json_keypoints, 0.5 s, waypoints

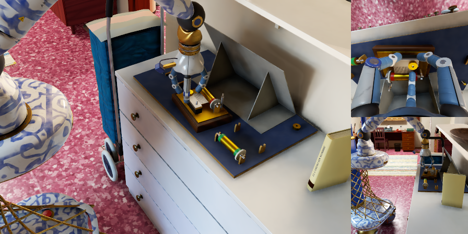R 568 102 83, 1 0 -100, 32 95 1, 48, tips 0 -28 147, 23 14 147, -31 27 148. Base. Camera 291 -791 801, 20 73 -66, 97 -24 3
{"arm": {"points": [567.3, 101.2, 203.1, 557.6, 69.6, 82.8, 579.2, 134.0, 83.3], "thumb": [0.0, -27.5, 146.6], "index": [23.4, 13.7, 146.5], "middle": [-31.3, 26.9, 147.6]}, "base": [0.0, 0.0, 0.000]}

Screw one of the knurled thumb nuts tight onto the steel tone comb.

{"arm": {"points": [572.5, 107.7, 205.2, 564.1, 79.7, 85.0, 583.2, 136.8, 85.4], "thumb": [0.0, -27.9, 146.6], "index": [23.7, 14.0, 146.6], "middle": [-24.9, 15.1, 146.6]}, "base": [0.0, -0.1, -0.001]}
